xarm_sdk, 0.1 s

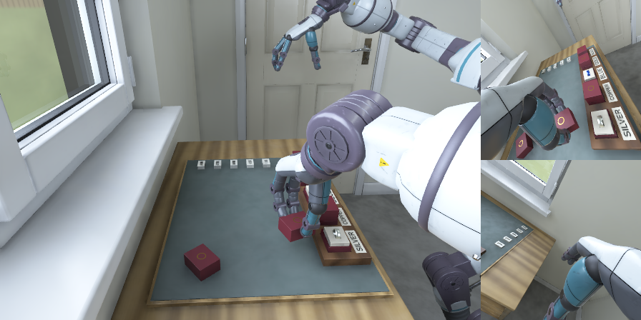R 589 -512 264, 0 0 -100, 100 0 0, 119, tips 21 -14 152, 30 130 154, 6 130 155. L 719 146 94, 3 -1 -100, -35 93 -2, 38, tips 22 -28 153, 33 -87 155, 9 -86 154. Base. Camera 843 619 452, -4 -90 -44, -100 5 -1
right.set_servo_cartesian([589.1, -512.2, 264.4, 180.0, 0.0, 90.0])
right.set_gripper_position(850)
right.move_thumb(21.3, -13.6, 151.9)
right.move_index(29.9, 129.6, 153.6)
right.move_middle(5.8, 130.3, 154.5)
left.set_servo_cartesian([718.8, 145.6, 93.8, -178.9, 1.2, -159.2])
left.set_gripper_position(269)
left.move_thumb(21.7, -28.4, 152.9)
left.move_index(33.3, -86.5, 154.9)
left.move_middle(8.5, -86.2, 154.4)
base.move(0.0, 0.0, 0.0)

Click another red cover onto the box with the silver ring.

right.set_servo_cartesian([589.1, -512.3, 264.6, 180.0, 0.0, 90.0])
right.move_thumb(21.2, -13.5, 151.9)
right.move_index(30.0, 129.5, 153.6)
left.set_servo_cartesian([699.2, 145.2, 100.8, -177.7, 2.2, -143.2])
left.set_gripper_position(165)
left.move_thumb(24.7, -60.6, 142.8)
left.move_index(31.6, -68.9, 150.5)
left.move_middle(7.8, -69.9, 148.9)
base.move(-0.1, 0.0, 0.0)
